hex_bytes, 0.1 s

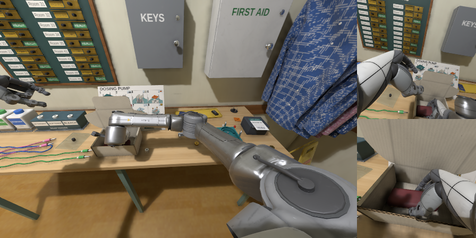R -351 531 468, -44 90 4, 11 1 99, 35, tips 13 14 134, 17 81 135, 7 48 68, -11 47 60. L -468 189 371, 58 67 47, 45 22 -87, 26, tips 14 -21 134, 16 -81 135, 7 -47 80, -11 -43 71. Base. Head -28 37. Camera 1359, 0 60 80, 100 0 0

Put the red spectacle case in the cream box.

800800800800800800D0C800800800800800800800800800800800800800800800800800800BF3800800800800800800800800800800800800800800800800800
